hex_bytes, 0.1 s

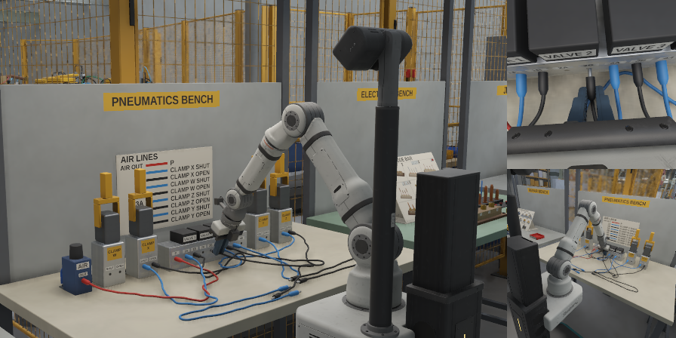R -114 584 2091, -32 88 36, 73 -1 68, 12. Base. Camera 633, 0 15 99, 100 0 0

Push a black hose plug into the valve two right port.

81C7FD80D800800800FFF800800800
